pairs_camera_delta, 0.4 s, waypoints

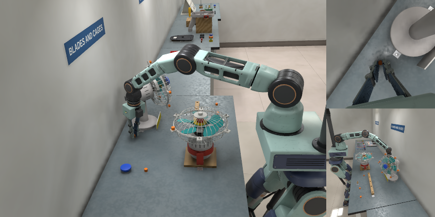R -147 126 1599, -4 83 56, 72 -36 59, 14. Base. Camera 863, -6 -89 -46

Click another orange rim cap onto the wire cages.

position x=+3 y=-18 z=-12 rotation rx=-0.1 ry=+1.7 rz=+1.0 grip=-14
